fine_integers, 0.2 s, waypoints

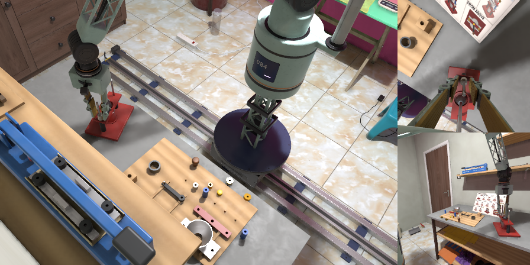R 801 -353 140, 0 0 -100, 43 -90 0, 36. Camera 1284 482 1262, -49 -34 -80, -65 76 7
80095,-35315,13952,30625,6949,-14,3576

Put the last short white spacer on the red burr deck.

80112,-35324,16256,30622,6949,-8,3578
